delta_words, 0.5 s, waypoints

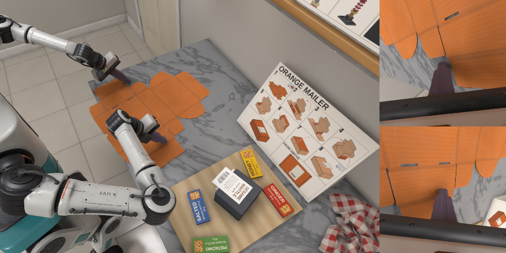R -109 873 543, 46 85 26, 74 -53 42, 0. L -304 878 886, 47 84 26, -74 54 -41, 0. Base. Camera 1694, 0 82 57, 100 0 0

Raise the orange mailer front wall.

R right 61 up 8 away 15 ccw 8 L left 2 down 3 away 1 ccw 1 tipleft 1 B500500500
